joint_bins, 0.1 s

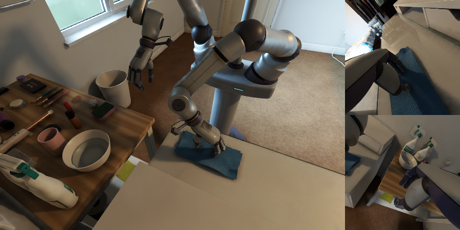R joints 7 14 115 127 -16 -144, 477 -261 915, 0 0 -100, 100 -5 0, 44, tips 17 21 137, 25 82 138, 5 81 138, -15 82 133. L joints -27 69 78 -47 79 156, 558 87 756, 1 2 -100, 14 -99 -2, 44, tips 16 -21 137, 25 -82 138, 6 -82 138, -15 -82 134. Camera 924 191 1358, -56 -40 -73, -54 84 -5

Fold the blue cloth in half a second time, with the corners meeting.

128 128 128 128 128 128 107 128 128 128 128 128 128 128 128 128 128 128 128 128 128 128 128 128 128 102 128 126 128 128 130 128 128 129 128 128 129 128
